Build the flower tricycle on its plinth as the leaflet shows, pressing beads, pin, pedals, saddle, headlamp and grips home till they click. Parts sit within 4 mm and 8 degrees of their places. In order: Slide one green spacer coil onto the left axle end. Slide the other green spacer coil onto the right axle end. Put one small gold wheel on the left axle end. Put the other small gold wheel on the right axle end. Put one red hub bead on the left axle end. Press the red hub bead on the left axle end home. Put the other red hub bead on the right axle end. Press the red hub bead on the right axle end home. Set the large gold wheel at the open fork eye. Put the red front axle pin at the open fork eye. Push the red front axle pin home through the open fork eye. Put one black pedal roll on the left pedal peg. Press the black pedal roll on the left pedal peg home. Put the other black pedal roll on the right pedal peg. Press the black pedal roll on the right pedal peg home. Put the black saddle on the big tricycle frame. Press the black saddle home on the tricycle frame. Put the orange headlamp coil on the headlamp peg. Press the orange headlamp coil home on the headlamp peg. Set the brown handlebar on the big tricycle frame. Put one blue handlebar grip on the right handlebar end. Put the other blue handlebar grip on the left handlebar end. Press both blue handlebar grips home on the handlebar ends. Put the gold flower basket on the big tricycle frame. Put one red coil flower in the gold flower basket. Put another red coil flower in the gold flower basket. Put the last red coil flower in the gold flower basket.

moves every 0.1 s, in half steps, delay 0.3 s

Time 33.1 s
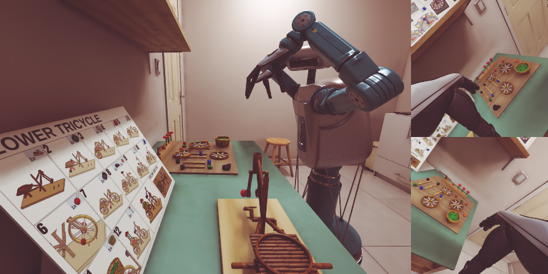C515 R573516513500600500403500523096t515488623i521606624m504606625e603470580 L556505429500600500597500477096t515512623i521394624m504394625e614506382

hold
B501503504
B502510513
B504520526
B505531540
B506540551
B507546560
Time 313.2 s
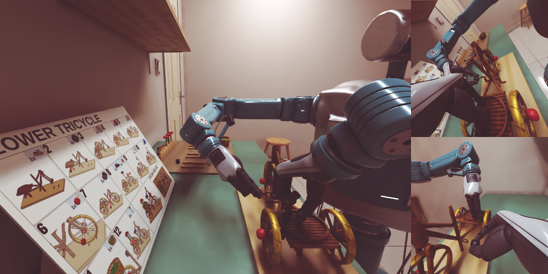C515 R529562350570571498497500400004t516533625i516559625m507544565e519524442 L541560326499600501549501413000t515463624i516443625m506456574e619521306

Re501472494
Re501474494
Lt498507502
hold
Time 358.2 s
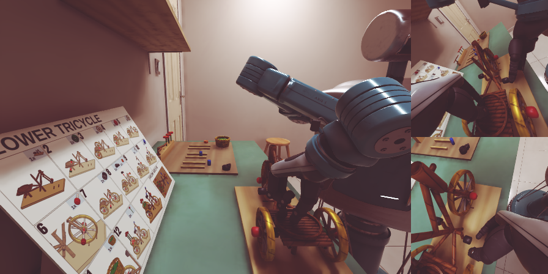C515 R558570345441554440504576564013t515527625i516567625m507543574e537496393 L539559326499600500549501413000t515464625i516442626m506456574e617520309

R480502500 Lt500497499
R485502500 L506534496
R491502500 L506534496t500496499
R494502499 Li501503499
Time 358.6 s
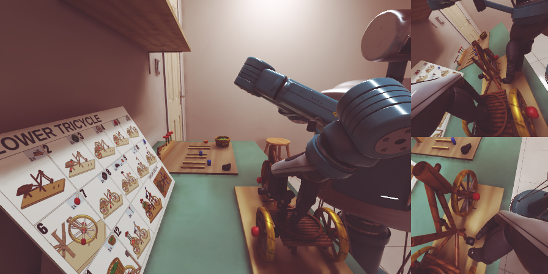C515 R555570345441554440504576564013t515527625i515566625m507543574e536496395 L539559326498600501549501413000t515465625i516443626m506456574e617520308

hold
hold
Lt502496500i501504499
hold
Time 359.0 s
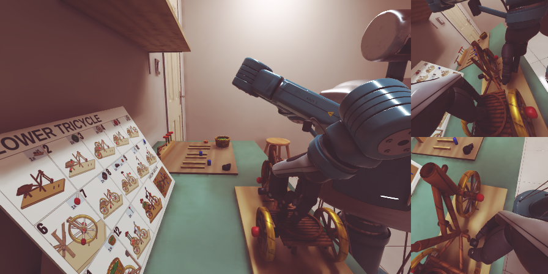C515 R553570346441554440504576564013t515527625i515566625m507543574e535496397 L539560326498600501549502413000t514464624i516443626m506456574e618521308

Li501504498
R499502497 Li501505498
Lt503498499
R498502499 Li500499501
Lt503502500i499498501
hold
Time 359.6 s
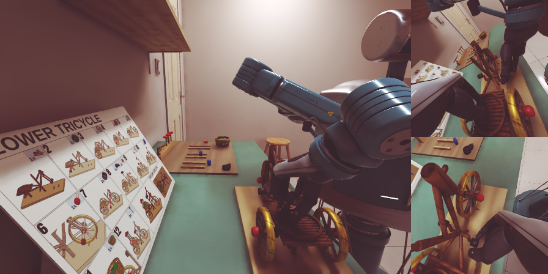C515 R553570345441554440503576565013t515527625i515566625m507543574e535496396 L540560325499600500549501413000t513460624i517446624m506456574e618521307

Rt500501500 Lt504501501i499496502
Rt500506500i500495500 Lt504502501i499495502
Li499494502
Rt500505500i500495500 Lt504502501i499492502
Rt499505500i500495500 Lt504502502
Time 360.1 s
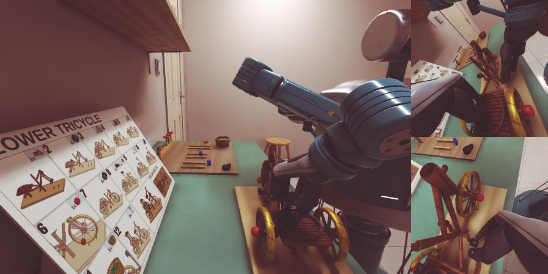C515 R553570345441554440504576565013t515527625i515566625m507543574e535496396 L540560325499600500549500413000t513461623i517448624m506456574e618521308

Rt500505500i500499500 Li498491503
Rt500502499i501497499 Lt504503502i498490503
Rt500506497i501492497m500500498 Lt504504502
Rt501510496i502488496m500500497 Lt504505502i498489503
R499502497t501511496i502488496m500500497 Lt505505502
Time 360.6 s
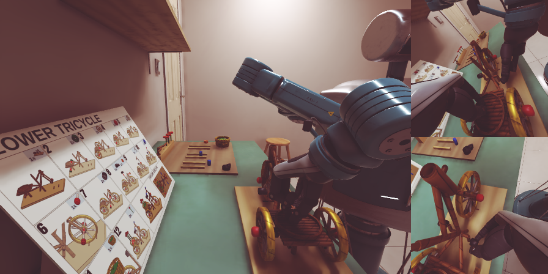C515 R553570345441554440503576564004t515533625i516562626m507544574e535496396 L540560325499600500549500413000t513460624i516447625m506456574e618520308

R501502498m500500497 Lt505506502i498488503
R503502499m500500497 Li498487502
R503502499m500500497 Lt505507502
R503502499t500510497m500500497 Li498487502
Lt505508501i498488502
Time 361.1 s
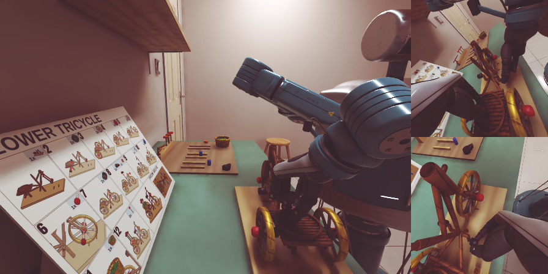C515 R553570345441554440504576565003t516534624i516561625m507544571e535497396 L540560325499600500549500413000t513460624i516447625m506456574e618520308

Rm500500497
R503500499
Rm500500497 Lt505508502
Rt500507498i501492498
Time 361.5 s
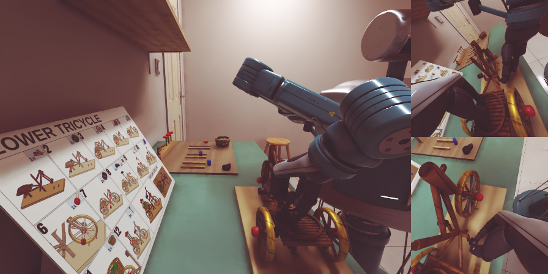C515 R554570345441554440504576564003t516534624i516561625m507544567e535497396 L539560325499600500549500413000t514461624i516443625m506456574e618520308

Rt500502499i500498499m500500501 Lt506507503
Rt500499500i500501500 Li498488503
Rt500498500i500501500 Lt506508503
Rt500498500i500501500
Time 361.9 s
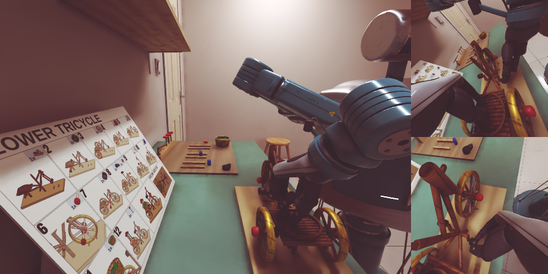C515 R554570345441554440504576565003t516534624i516561625m507544564e535497396 L539560325499600500548501413000t514462623i516444625m506456574e618521308

Rt500497500i500502500
Rt500495500i500505500m500500502 Lt506510502
Rt499495501m500501503 Lt507510502i498490503
Rt499496500i499503500m499501504
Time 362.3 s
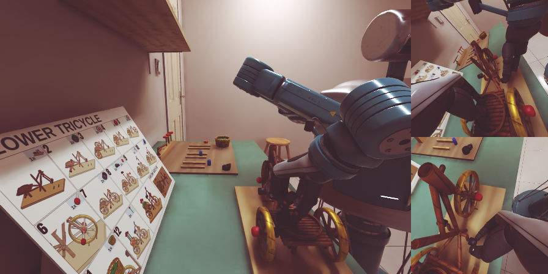C515 R554570345441554440504576565007t516532624i516563626m507544566e535496396 L539560325499600500549501413000t514461624i516443625m506456574e618520308

Rm499500506
Rm500500502 Li498488502
R502502501m500500502 Lt503507502
R509498504m500500502 Lt503506502
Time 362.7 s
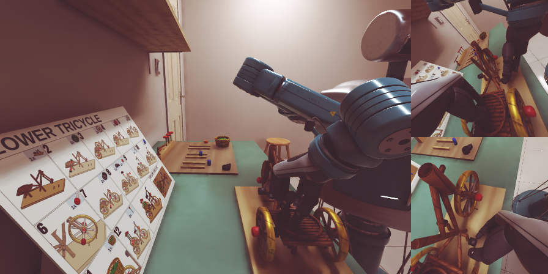C515 R554570345441554440504576564015t516527624i515568626m506544570e535496396 L539560325499600501549501413000t517464625i516445626m506456574e618521308

R519494506m500499503 Lt502506502i498488502
R525492512502500501500m500500502
R524490520508502502500m500500501
R518488528515504505500e519482487 Lt501507501
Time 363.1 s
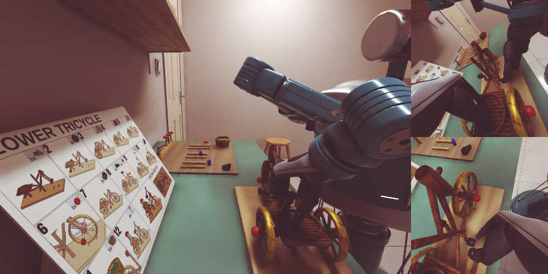C515 R557569346441554440504576565014t515526624i515568626m506544573e536496395 L540560325499600500549501413000t517463625i516443626m506456574e618520308

R507488534522504506500e517480492
R495490540528504506500
R491490544532506508500 Lt500506501
R489490543532506508500
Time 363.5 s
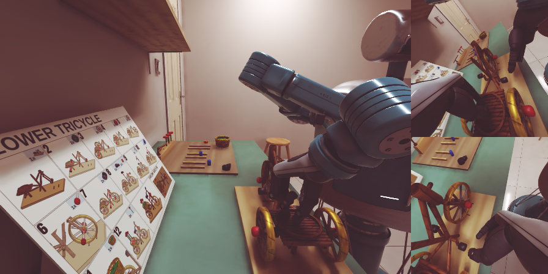C515 R561567352438557446503570571014t515526624i515568626m506544574e540493393 L540560325499600500549501413000t517463625i516443626m506456574e618521308

R489490543532508508500 Lt499505501
R487490543532508508500 Lt499504501
R489492539530506507500
R490494531525504507500 Lt498503501
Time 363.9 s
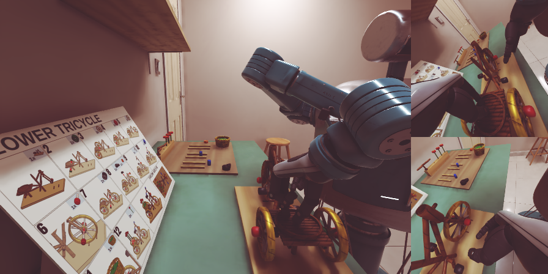C515 R559565361434564460502555584014t515526624i515568626m506544574e541491392 L539560325499600501549501413000t517464624i516444626m506456574e618521307

R492498523517504506500
R494500513512502503500 Lt497503501
R491504505 Lt497503501
R485506500
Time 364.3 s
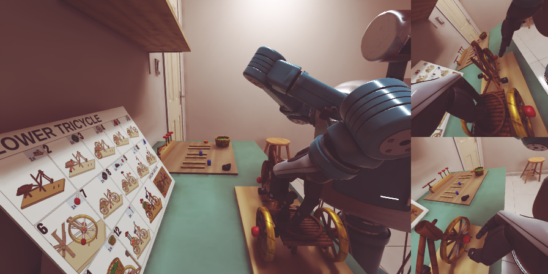C515 R557563370429566476503537593014t515526624i515568626m506544574e542491391 L539560325499600501549501413000t517464624i516444626m506456574e618521307

R477510496 Lt496502501
R473512496
R477510496
R484508497
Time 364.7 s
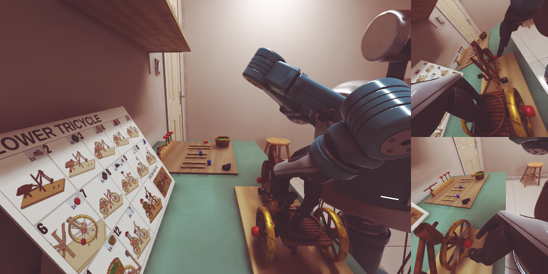C515 R555564371428566479504534594014t515526624i515568626m506544574e541492392 L540560325499600501549501413000t517463624i516443626m506456574e618521307

R490504498 Lt495503501i498490502
Li499491502
R496502498 Lt495503500
hold
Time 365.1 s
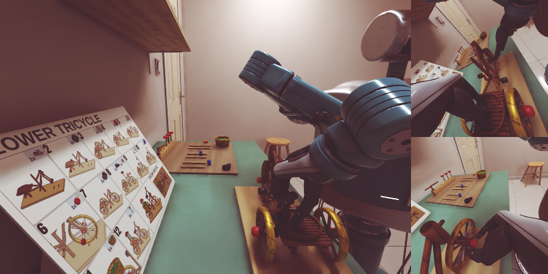C515 R552565371428566479504534594014t515526624i515568626m506544574e539493393 L540560325499600501549501413000t517462625i516443626m506456574e618521307

Lt495504500
Lt495503500i499492501
Rt500502501i500496500
Rt500504501i500495500
Rt500504500i500494500 Li499494502
Rt499506500i500494500
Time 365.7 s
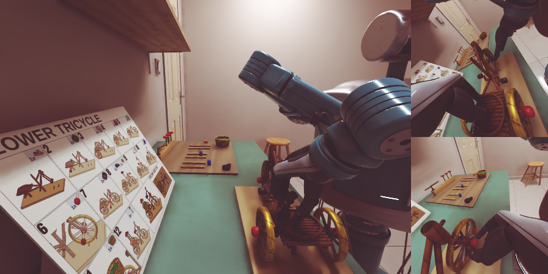C515 R551565371428566479504534594014t515527624i515567626m506544574e539493393 L540560325499600501549501413000t516463624i516442626m506456574e618521307

Rt500506500i501494500 Li499495502
Rt499500500i501494500 Lt495501500
Rt501504498i501495498
Rt501508497i501491497m500500497 Li499494501
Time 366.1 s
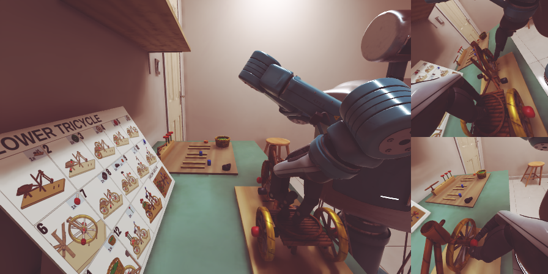C515 R551565371428566479503534594006t515531625i515561626m506544574e539493393 L540560325499600501549501413000t515464624i516443626m506456574e618521307

Rt502513496i502488495 Lt497500500
Rt501512496i502489496m500500497
Rt501513497i502488496m500500497
R501502498m500500497 Lt498500500
Rt501512497m500500497e505492498 Li499495501
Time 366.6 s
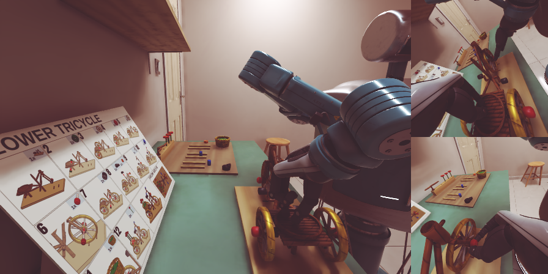C515 R551565371428566479504534594005t516532624i516560625m506544571e539493393 L540560326499600501549501413000t513463624i516443626m506456574e618521307

R503502497
Rm500500497 Lt499499500
R503502497
Li499496501
Rt500512496m500500497 Lt500499500
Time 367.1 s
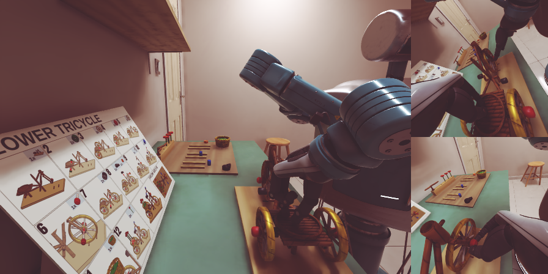C515 R552565371428566479503534594005t516532625i516560626m506544568e540492393 L540560326499600501549501413000t514463624i516442625m506456574e618521307

R501502498
Li499497501
Rt500511497i502489497m500501499 Lt501499500
Rt500505499i501495499
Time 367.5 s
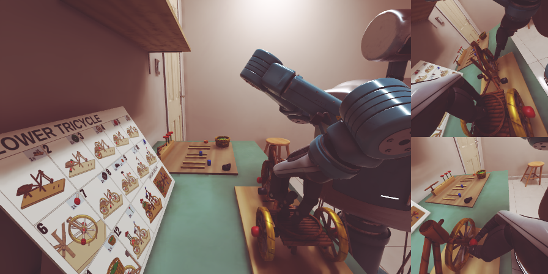C515 R552565371428566479504534594005t516532624i516560626m507544565e540492392 L540560325499600501549501413000t514463624i516442625m506456574e618521308

Rt500499500i499500500m500500501 Lt501498500
Rt500499500i499501500 Li500498501
Rt500498500i500502500 Lt502498500
Rt500498500i500502500
Rt500496500i500504500 L499534497
Rt499496500i499506500m500500502 Lt502498500
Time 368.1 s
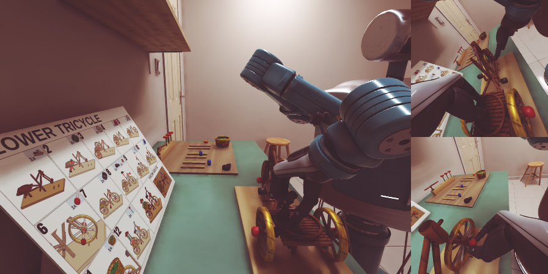C515 R553565371428566479504534594008t517530625i515562626m507544564e540492392 L540560325499600501549501413000t514463624i516443626m506456574e618521308

Rm500497504 Lt503498500i500498501
Rm500499507
Rm500501505 Li499499501
Ri500500499m500501504
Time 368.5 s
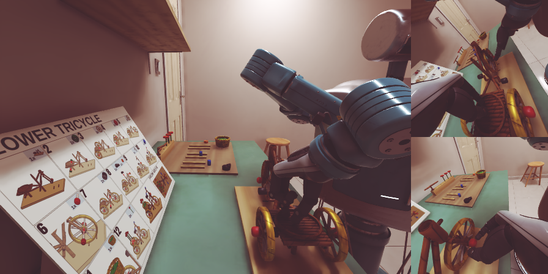C515 R553565371428566479503534594014t516526625i515567626m507544566e540492392 L540560325499600501549501413000t514463625i516443626m506456574e618521308

Ri500499499 Li499498500
Rm499500502 Lt504497499
Rm499500502
hold
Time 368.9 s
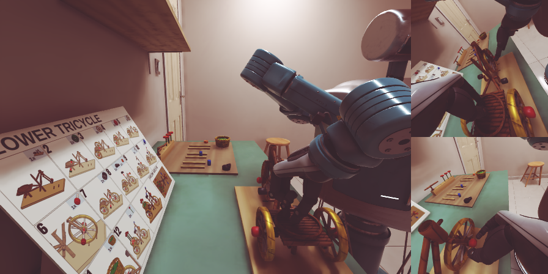C515 R553565371428566479503534594015t516526625i515568626m507544572e540492392 L540559326499600501548501413000t514463625i516444626m506456574e618521308

Lt505497500
Rm500500501
hold
Li500499500
R498502499t499496500i500504500 Lt505498499
R504500500t499491500i500509500
R513496500
R523490502501502498500t500494500
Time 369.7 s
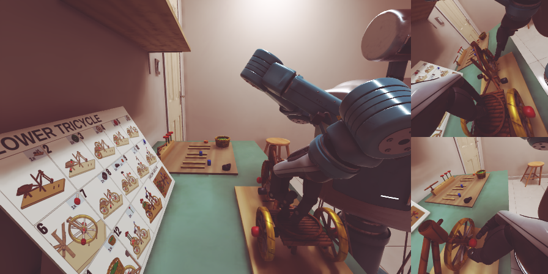C515 R553565371428566479504534594015t516526625i515568625m506543574e540492392 L540560325499600501548501413000t514462625i516443626m506456574e618520308

R529486504499506497500i500502500
R528484506496512494500 Li500499500
R522484510496520489500
R511484514495528487500
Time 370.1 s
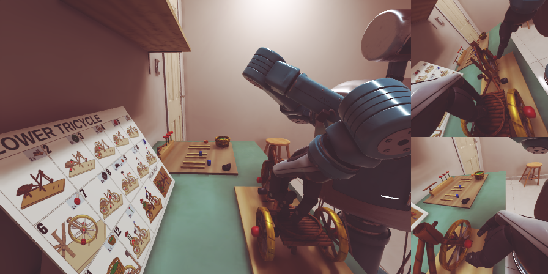C515 R557563372428567479505534594028t515517625i515577625m506543574e542491391 L539560326499600501548501413000t516462624i516443625m506456574e618521308

R504484515491534485500 Lt503499500
R496484518490536484500 Li499500501
R492486523491536485500e472492551
R487486525491534485500e471492559 Lt503500501
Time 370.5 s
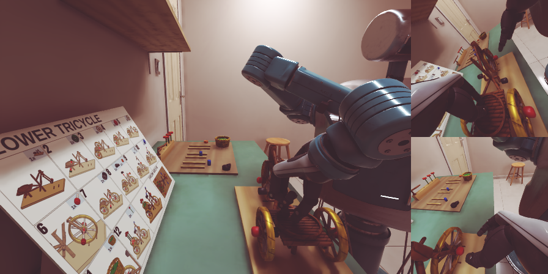C515 R561559375431572489526538589029t515517625i515577625m506543574e540489395 L540560326499600501548501413000t516462624i516443625m506456574e618521308

R481486527489536486500e467500566
R478486529489536486500e469502572
R475486530491536487500 Lt502500500
R471484531490536489500 Lt502501500
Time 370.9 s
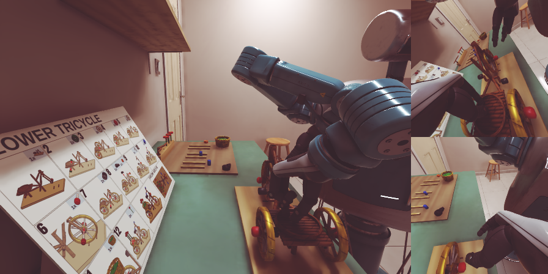C515 R560556380437578499548540578029t515517625i515577625m506543574e535488404 L539560326499600501548502413000t516462624i516444626m506456574e618521308

R468486532489536491500
R467488533487536490500
R467492533489536491500
R467494533489536491500 Lt501501500
